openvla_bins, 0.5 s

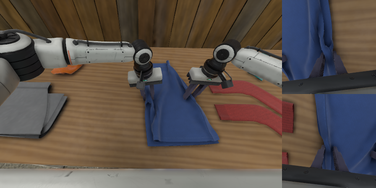R 235 13 593, -15 58 80, -99 -6 -14, 28. L 36 15 592, 14 57 81, -99 11 10, 28. Base. Head 0 55. Camera 1266, 0 -58 -81

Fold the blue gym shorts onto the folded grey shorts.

122 128 128 128 121 133 22 134 128 129 128 135 123 22 128 128 128 128 128
